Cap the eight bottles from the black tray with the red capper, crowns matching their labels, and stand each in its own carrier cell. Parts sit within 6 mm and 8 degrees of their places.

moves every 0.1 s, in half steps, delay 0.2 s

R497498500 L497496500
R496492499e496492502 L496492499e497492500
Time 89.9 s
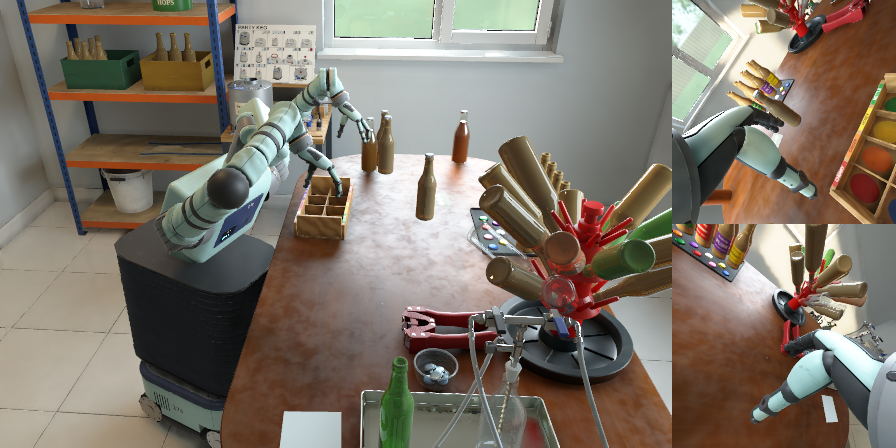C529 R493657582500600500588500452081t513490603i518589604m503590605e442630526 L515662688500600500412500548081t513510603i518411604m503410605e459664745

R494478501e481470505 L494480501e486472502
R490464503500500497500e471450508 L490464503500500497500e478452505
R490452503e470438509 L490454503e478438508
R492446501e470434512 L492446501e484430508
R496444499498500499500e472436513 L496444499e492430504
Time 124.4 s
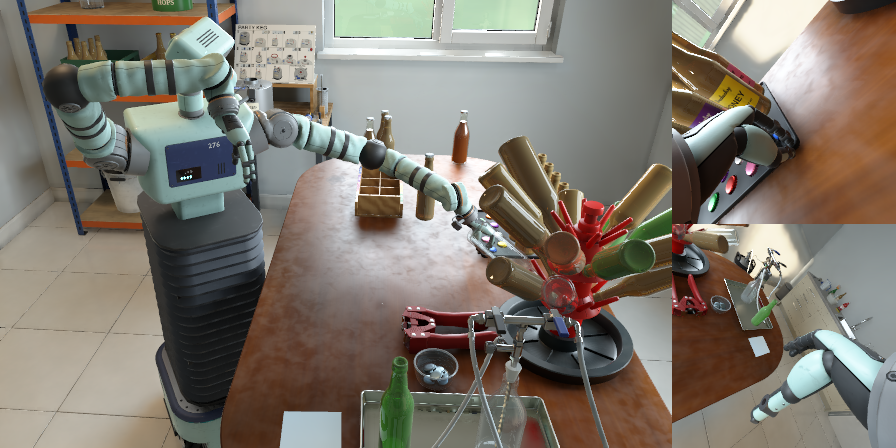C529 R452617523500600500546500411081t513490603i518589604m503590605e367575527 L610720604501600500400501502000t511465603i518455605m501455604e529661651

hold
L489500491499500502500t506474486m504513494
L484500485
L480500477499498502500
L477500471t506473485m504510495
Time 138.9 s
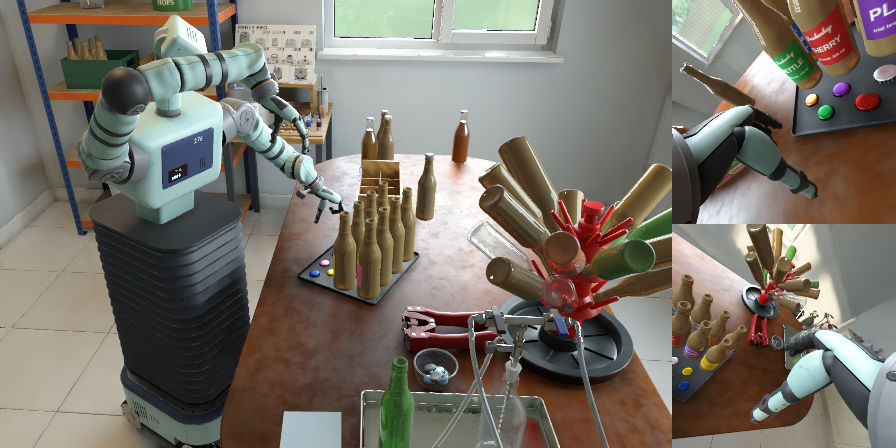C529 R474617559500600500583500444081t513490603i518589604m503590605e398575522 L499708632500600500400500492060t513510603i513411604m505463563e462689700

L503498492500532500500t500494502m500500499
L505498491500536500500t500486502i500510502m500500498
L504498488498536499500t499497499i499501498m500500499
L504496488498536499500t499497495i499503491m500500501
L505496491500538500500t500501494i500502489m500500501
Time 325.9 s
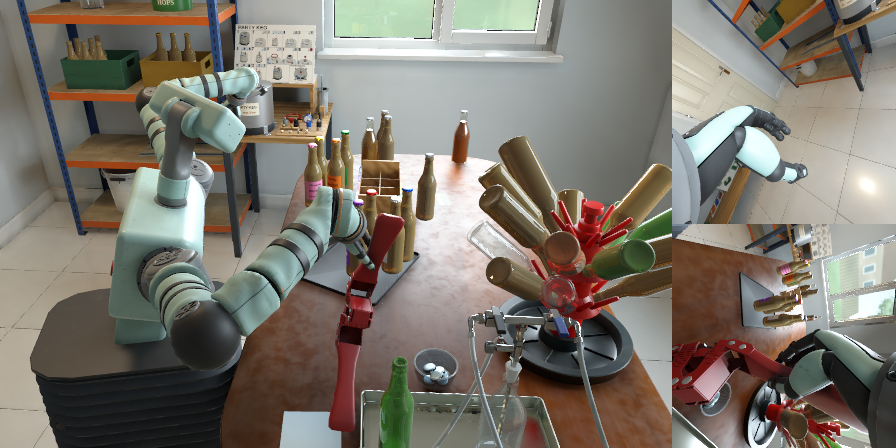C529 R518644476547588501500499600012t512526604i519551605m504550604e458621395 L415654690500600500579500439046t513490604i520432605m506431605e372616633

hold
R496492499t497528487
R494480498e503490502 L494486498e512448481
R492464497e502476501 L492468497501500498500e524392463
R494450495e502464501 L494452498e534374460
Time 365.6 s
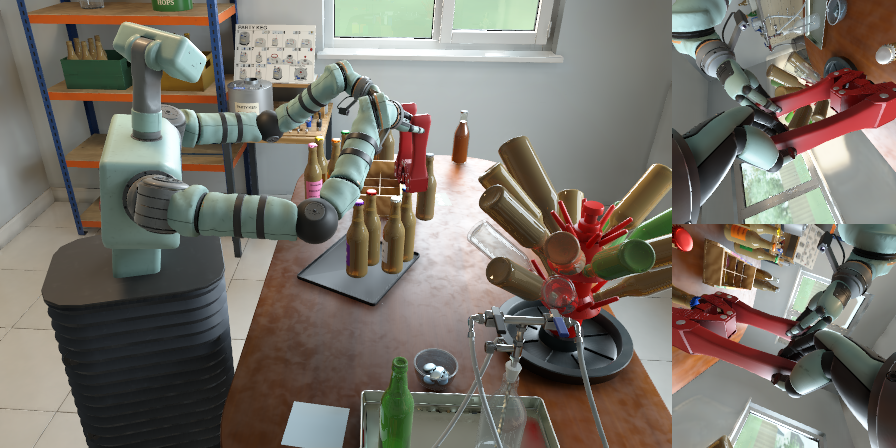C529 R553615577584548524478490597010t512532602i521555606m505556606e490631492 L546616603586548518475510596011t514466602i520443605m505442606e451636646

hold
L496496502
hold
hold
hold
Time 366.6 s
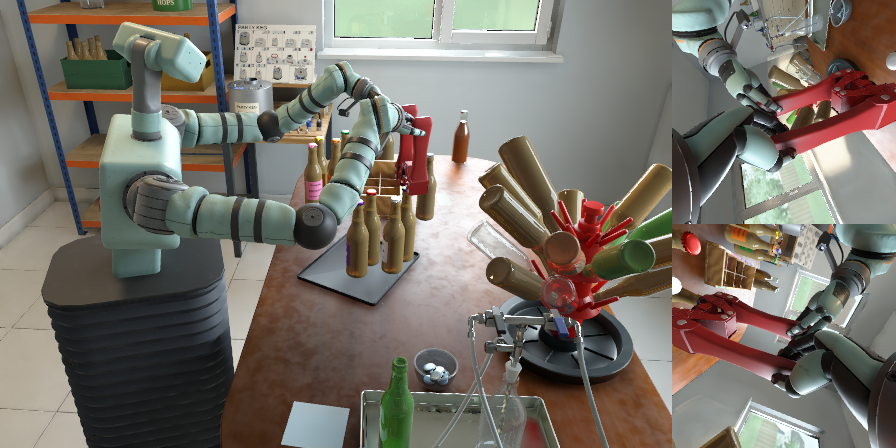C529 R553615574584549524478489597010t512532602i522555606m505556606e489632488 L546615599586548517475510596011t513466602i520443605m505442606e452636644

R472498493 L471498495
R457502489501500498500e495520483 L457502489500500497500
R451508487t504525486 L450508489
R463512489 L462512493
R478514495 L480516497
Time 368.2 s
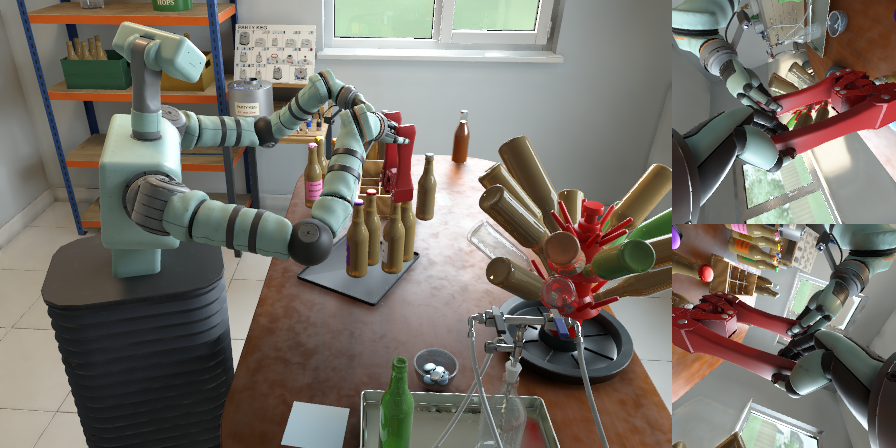C529 R543620571584548524478489597010t512533602i522555606m505556606e488637482 L536619597587547517475511596011t513466602i520443605m505442606e448642649

R497512500 L497514500
R497508500m500486495 L497510500
R496506499 L496506499
R496504499 L496502499
R496502499 L496500499
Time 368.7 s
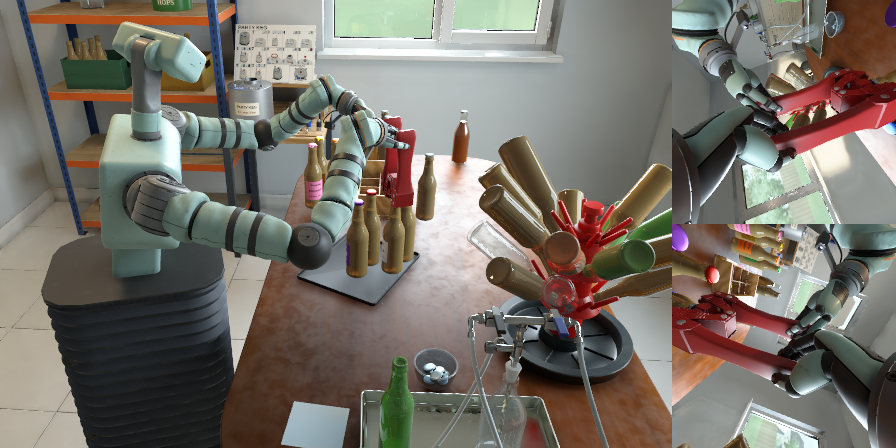C529 R543623571584548524478489597010t512533602i522555606m506557606e487639481 L537623597587547517475511596011t513466602i520443605m505442606e448645649

L496500499
R497500500 L496500499
R497500500 L497500500
R496500499 L497500500
R496500499 L496500499
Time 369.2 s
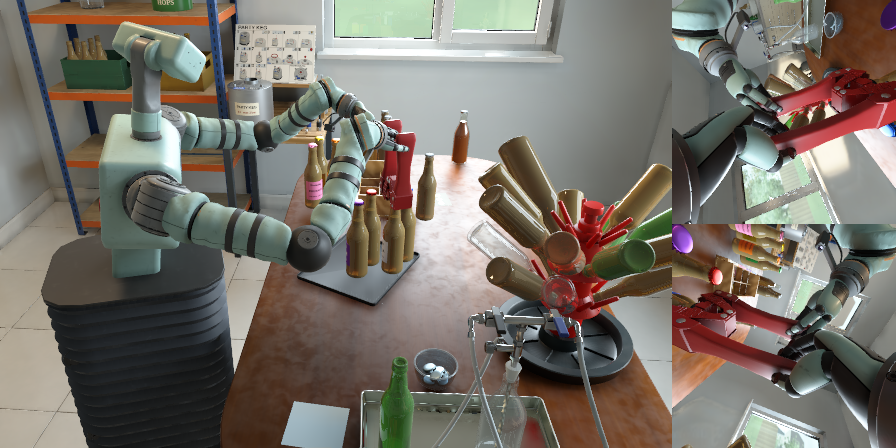C529 R543625571584548524478489597010t512533602i522555606m506557606e487640481 L537625597587547517475511596011t513466601i520443605m505442606e447646649

R496498499498502499500
hold
hold
hold
hold
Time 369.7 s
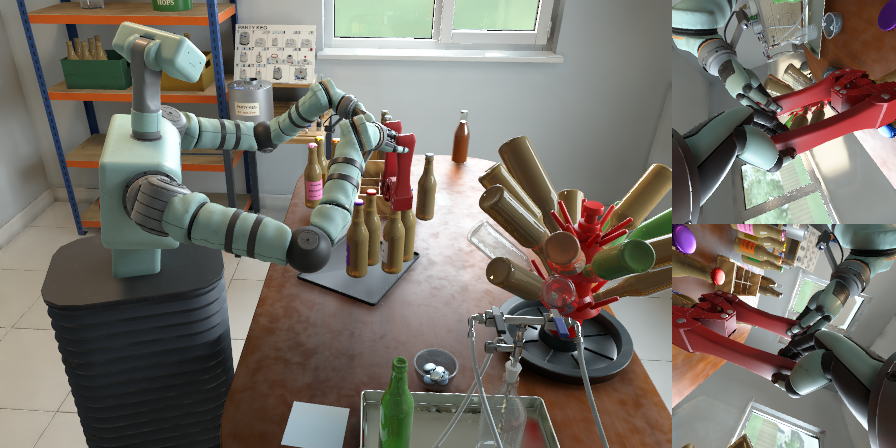C529 R543625571585548523479489597010t512533602i522555606m506557606e487641481 L537625597587547517475511596011t513466602i520443605m505442606e447646649

R497500500 L496498502
R498504496503500500500 L495502503496500499500
R501506476518500504500 L490506523481500495500t502476487m500514495
R509508453534500509500 L484510546465500490500
R514518434550500514500 L479518565450500486500
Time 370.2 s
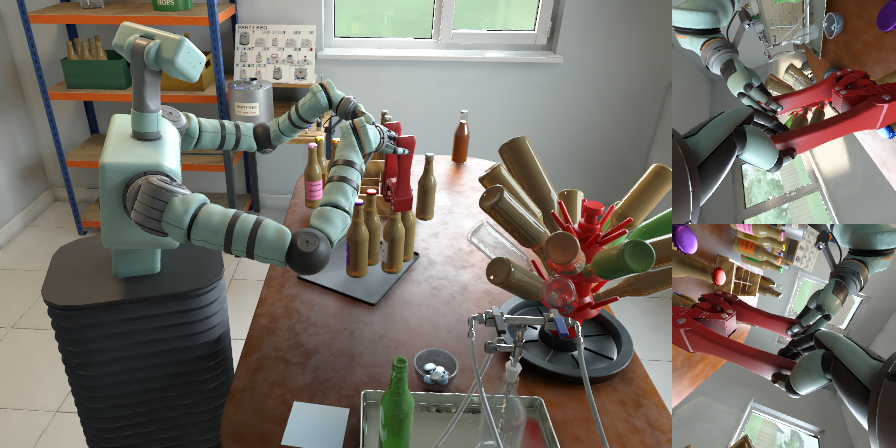C529 R543626571584547525479486597010t512533602i522555606m506557606e487642480 L537626598587547515476514596011t513466601i520443605m505442606e447647649

R518528422560500517500 L476530575441500484500e432594518
R520542419565500518500e441594459 L477542578435500482500e426600503
R521554422566500516500e435602479 L478554579434500481500e425594492
R520562429566502516500e432612515 L481564572434500481500e434590468
R518568438565502518500 L485570564434498484500e452590432
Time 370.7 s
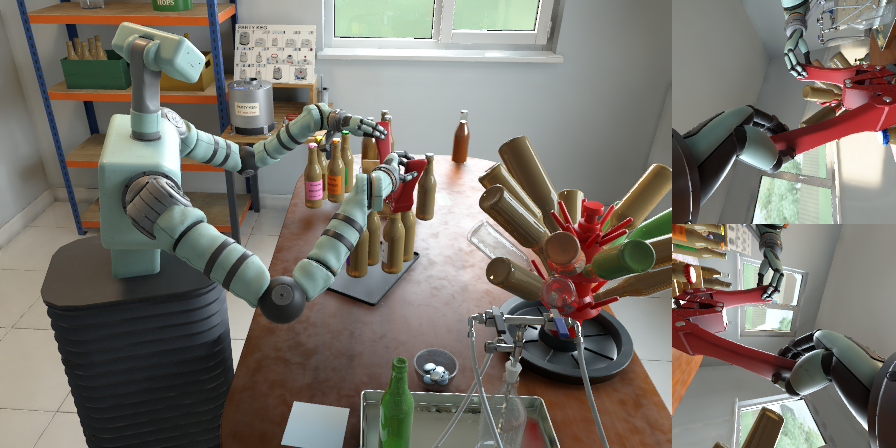C529 R547634552577539549484437576010t512533602i522555606m506557606e475660467 L531634616593537492482563575011t512466601i520443605m507442606e431668655

R515572448560500517500 L486574553440498486500e471584398
R509574459556500516500 L489574540443500485500e487564388
R506574469552500515500i496483495m498482493 L491572531449502488500t503479487i497518495m498517493e493542405
R507572478547500514500t504516492i495479493m498479490 L494570523452500490500t504485492i497520494m497521491e498526425
R507566485543500513500 L499568517456500491500
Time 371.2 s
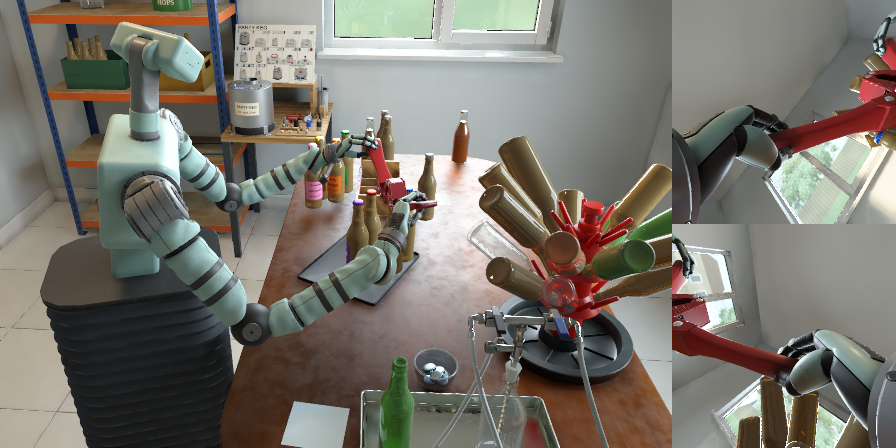C529 R551651538573517566496404529010t511537600i523558606m506561608e457688482 L528652630596513476494596527010t511462600i521440606m507438607e419690636

R505560491537498511500 L500562510462502493500
R504558495531498512500 L501558506467502494500
R503550500527498511500 L503550502471502495500e507502472
R502540501524498509500 L501538498475502496500e501500488
R498526503516498505500t505519490i497481493m499481492 L500526497484502498500e500500497
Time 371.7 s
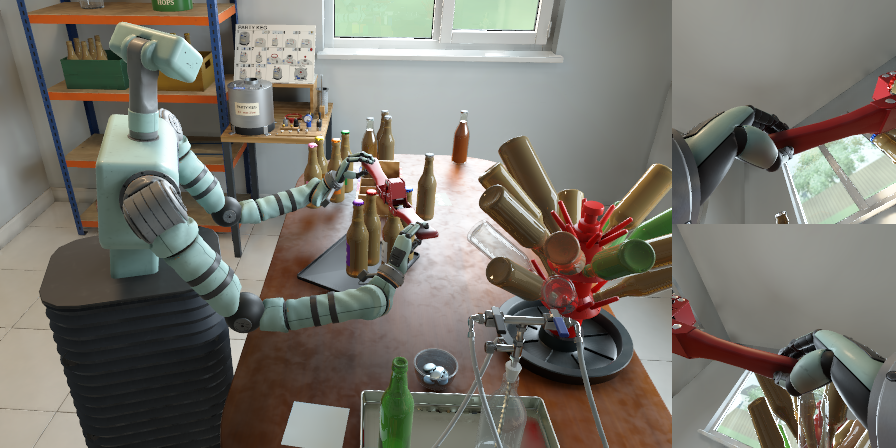C529 R552666535571498571505400492010t511535601i521557606m506559606e450694500 L527666633596494473503600491010t511463601i521441606m505439607e420694619

R498500503494500501500t505518491 L498502499505500504500e496502505
R500474503472500496500 L500476500525500510500e490504523
R499442507455498490500 L505442494546502513500e485500557
R493414515441498484500t505522489i497484495m499484494 L502412484559502516500t505479489i497516495m500516493e488486593
R485398529431500481500 L499398469568500518500e493462625
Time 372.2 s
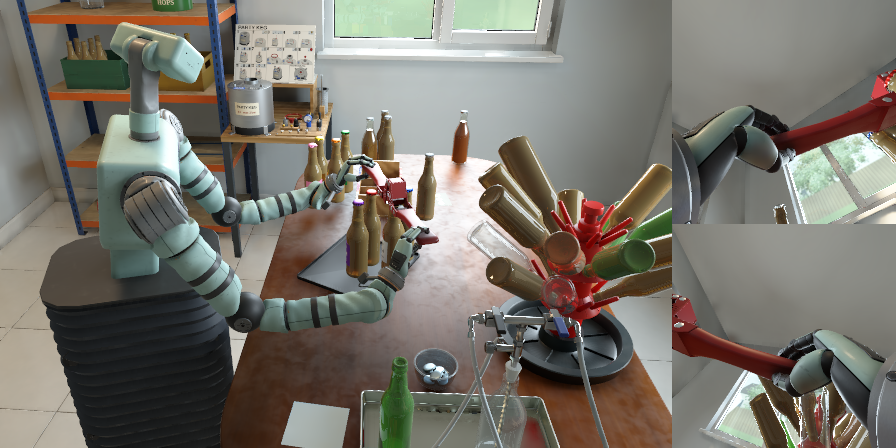C529 R553665535570501571505400497010t511532602i521555606m506556606e450694501 L528666633596498472501600495011t511466602i521444606m505442606e420694620

R481396544428500479500 L505396455573500517500i498515495m500514494e506424655
R482412555429500480500 L511412445570500517500e516382663
R484428559435500482500 L513428441566500516500e527334653
R482438562438500482500 L513438439564500515500e538332604
R478446570438500482500 L514448434564500515500e555384531
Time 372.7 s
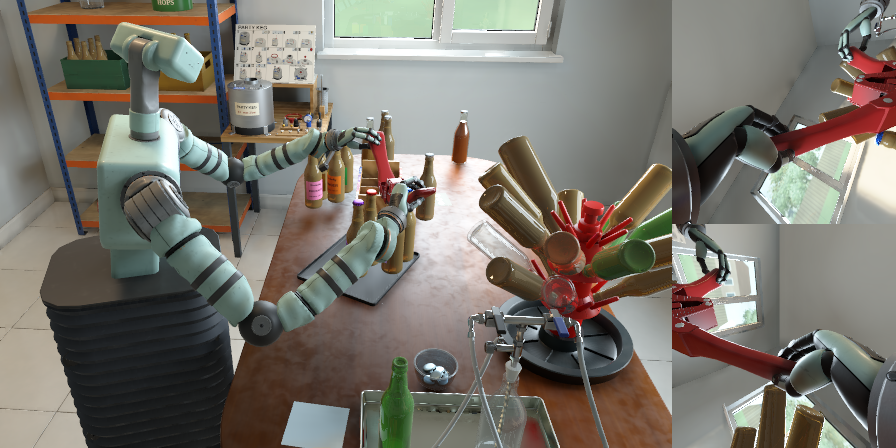C529 R550641545574532559489418557010t510532602i520555606m505556606e464679472 L530642623594528482486582555010t510466602i520444606m505442606e419678656

R477452574435500482500t505523488m499486494 L517452427563498517500e570418486
R478462577435500482500 L519460421563498517500e578418469
R479470578440502483500 L519468424563500514500e575416460
R482480565448502485500 L516480434553500511500
R486490547461500487500 L511488450538500510500
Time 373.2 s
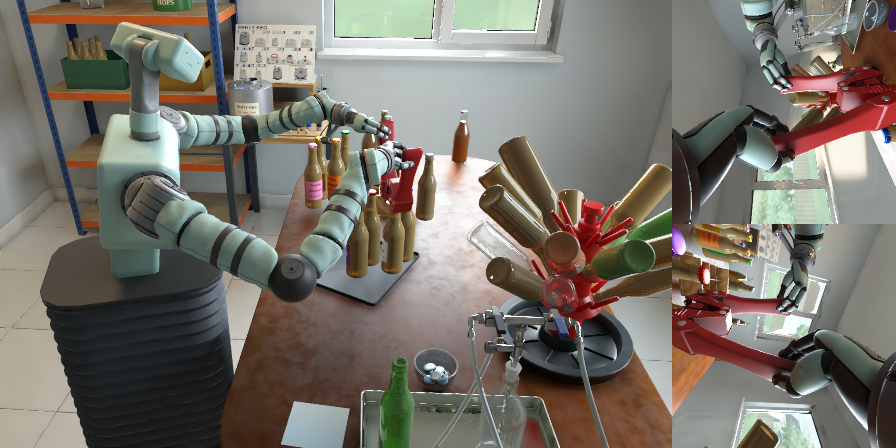C529 R545629563581546535480466592010t510532602i520555606m505556606e481649469 L534629605589544506477535591011t511466602i520444606m505443606e434646665

R492494527479500494500 L504494472521500506500
R495496509 L500496490
R499490502 L498490499t505477488i498514496
R498484499 L498484499
R497476500 L497476498
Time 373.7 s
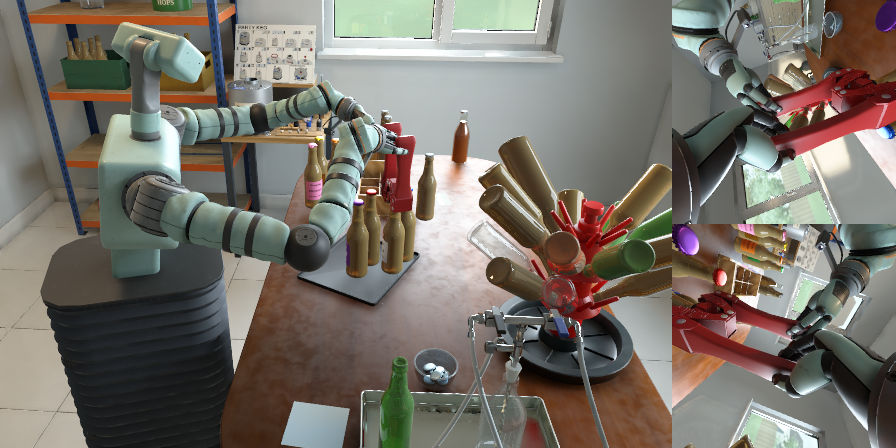C529 R543626571585547524479489597011t511532602i520555606m505556606e487638479 L537626597587546517475512596011t511466602i520444606m505443606e444635658

R494470501 L494470498501500498500
R494466498 L493466499
R496466499 L494466501
R496468499t504524487 L497468500
R497470500 L497470500
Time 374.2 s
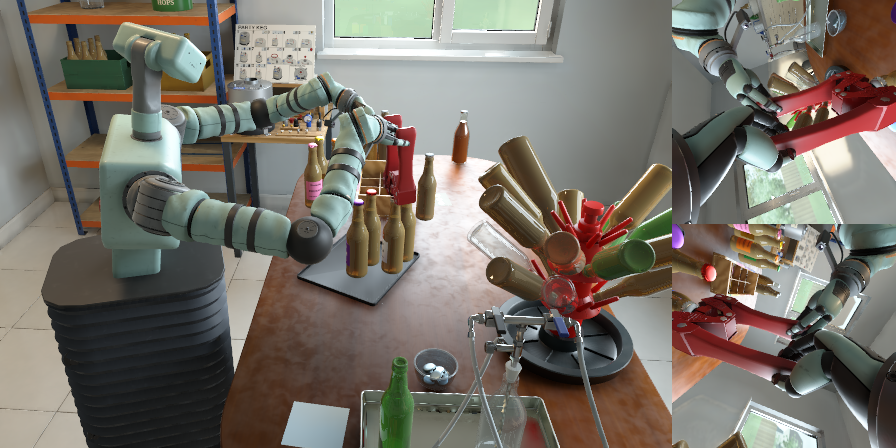C529 R543620571585547524479489597011t511532602i521555606m505556606e488634479 L537620597587546517475511596011t512466602i520444606m505443606e445631657

R497480500 L496480499
Lt503477487m500513495
hold
hold
hold
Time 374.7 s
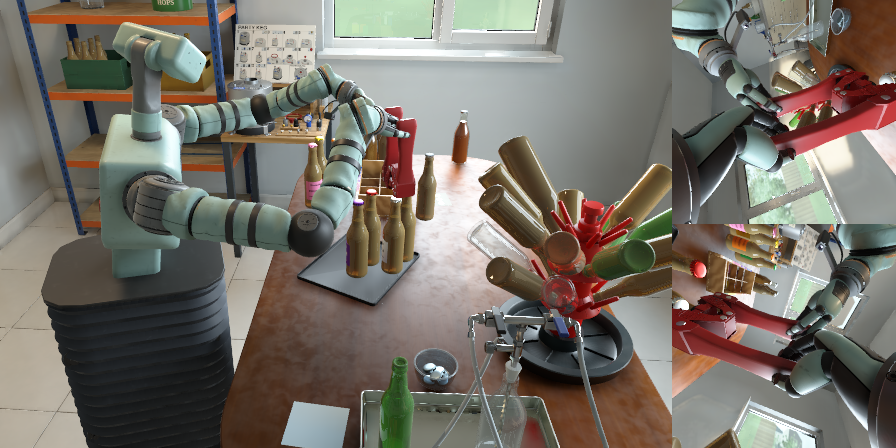C529 R543616572585547524479489597010t511533602i521555606m505556606e488631480 L537616597587546517475511596011t512466602i520443606m506442606e445627657

Le495480506
Le490458513
Le487450513
Le491458508
Rt503524487i498485495 L497496500
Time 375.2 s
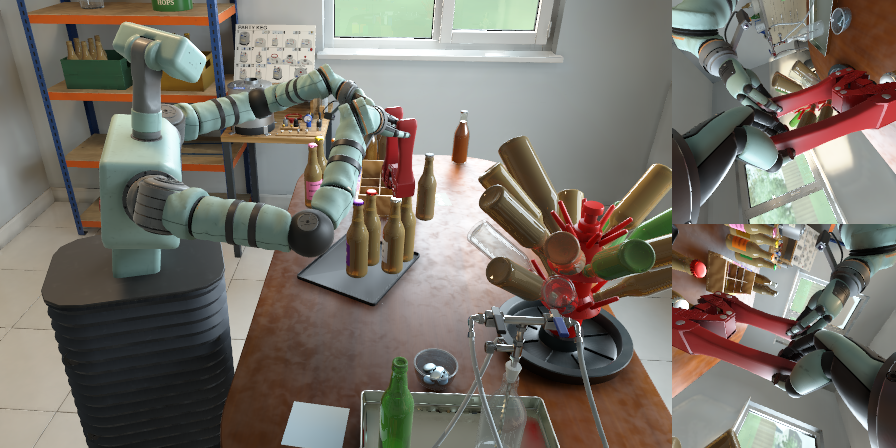C529 R543616572585547524479489597010t511533602i521555606m505556606e488631480 L537616597587546517475511596011t512466601i520443606m506442606e444623658

hold
hold
hold
hold
R490494510498500499500 L489494511
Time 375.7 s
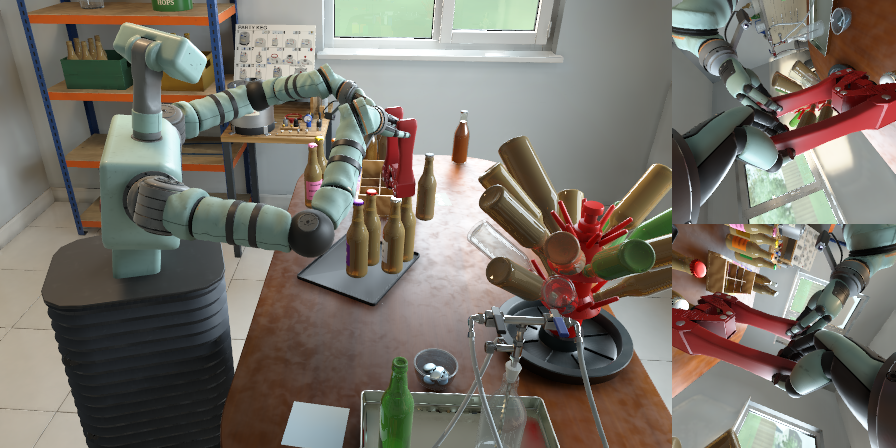C529 R543616572585547524479489597010t511533602i521555606m505556606e488631480 L537616597587546517475511596011t512466601i520443606m506442606e442617660

R481494524497500500500 L480494525500500503500
R473494540496500502500 L472492542
R469492549 L468490551
R471492543497500500500t503525486m500487495 L473490545499500502500
R479494530497500500500 L479492530500500503500
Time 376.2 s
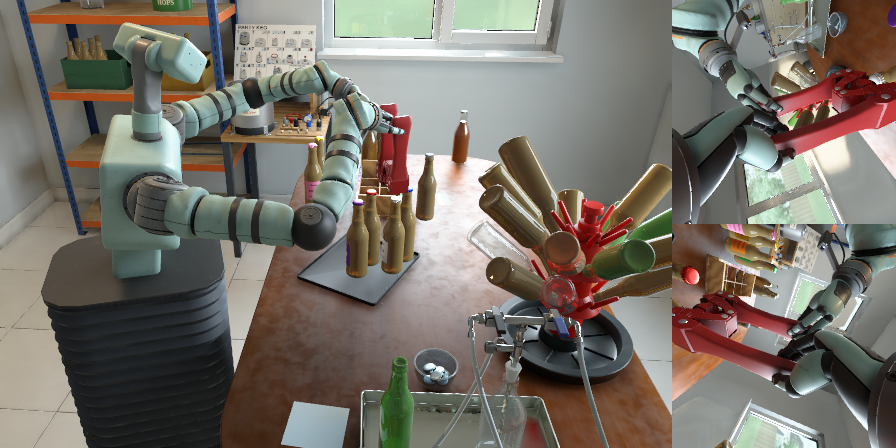C529 R540615578584548523479491597010t511532602i521555606m505556606e489630484 L533615604587547517475511596011t512465601i520443606m506442606e439617664

R490494513497500500500 L487494513
R496496499
hold
hold
hold
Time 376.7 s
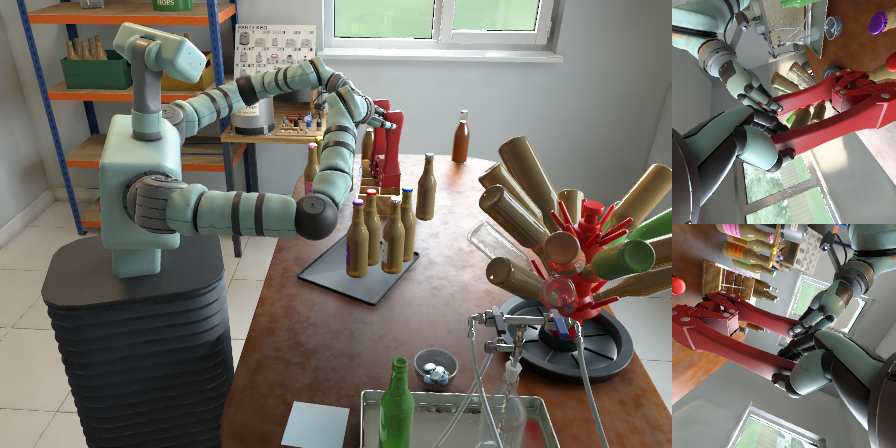C529 R536615584584549522479492597011t512533602i522555606m506556606e490628490 L530615610586548517475511596011t512465601i520443606m506442606e433616669

R496496499 Lt502477487i498514495m498514495
hold
hold
R487498494 L487498494
R473500492500500497500 L473500492500500497500
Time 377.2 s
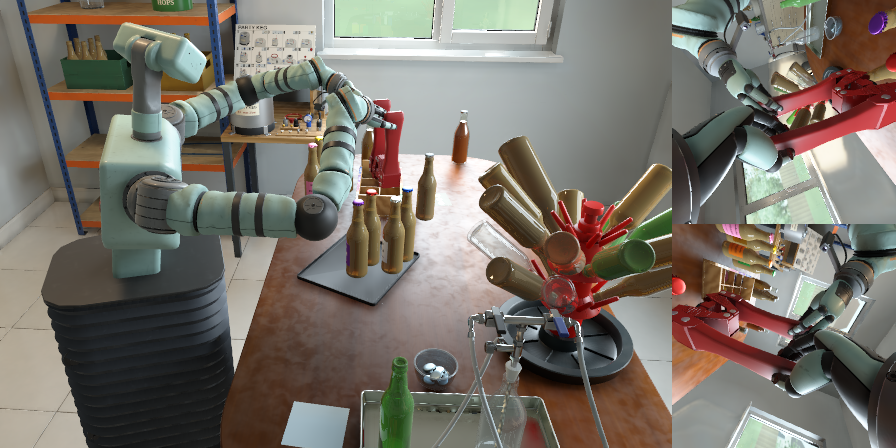C529 R536615584584549522479492597011t512533602i522555606m506556606e490628490 L530615610586548517475511596011t511465601i521443606m505442607e433616669

R460504489 L461504492
R453510488498502496500 L453510491500500497500
R465514493 L463514492
R480516497 L481514495
R492510497 L494508498
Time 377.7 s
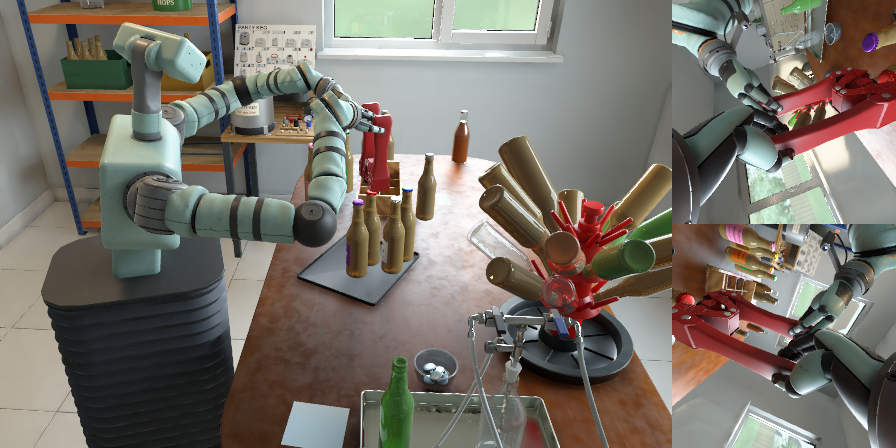C529 R528617582586547521479493598011t512533602i522555606m506556606e490629486 L522617608587547516476512596011t511465601i521443606m504442607e429617672

hold
Rt501525485m499488495 L497496498
hold
hold
hold
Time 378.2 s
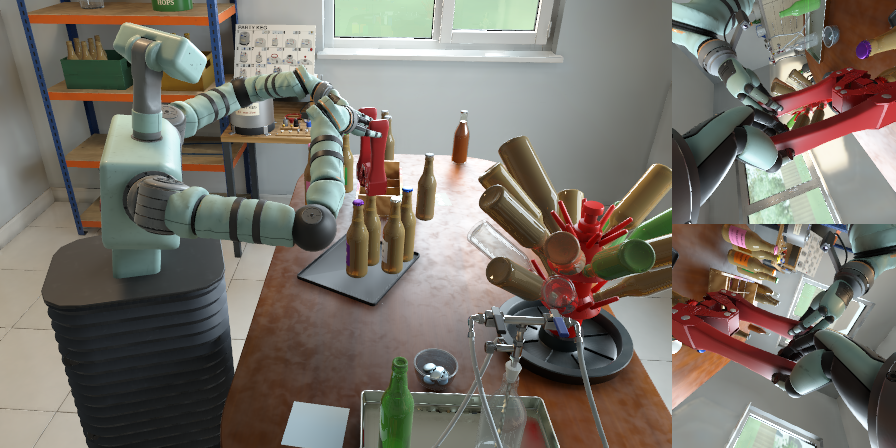C529 R527620582585547521479493598011t511533602i522555606m505557606e489631485 L521620608587547516476512596011t511465601i521443606m504442607e428619673

hold
hold
R497504498500500497500 L497504498500500497500
R497512498 L495512496
R497512498 L496512499500500497500
